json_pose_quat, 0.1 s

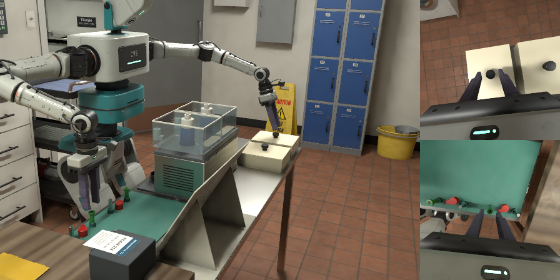R 285 -491 84, 1 0 -100, -1 -100 0, 36. L 635 481 118, 34 -1 -94, -2 -100 0, 50. Base. Camera 1041 -1440 687, -34 88 -32, 93 37 3
{"right": {"position": [0.285, -0.491, 0.084], "rotation": [0.000, -1.000, 0.007, -0.003], "gripper": 0.036}, "left": {"position": [0.635, 0.481, 0.118], "rotation": [0.002, 0.985, -0.010, 0.175], "gripper": 0.050}, "base": [0.000, 0.000, 0.000]}

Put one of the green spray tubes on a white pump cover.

{"right": {"position": [0.285, -0.491, 0.060], "rotation": [0.000, -1.000, 0.007, 0.002]}, "left": {"rotation": [0.001, 0.984, -0.011, 0.175]}}
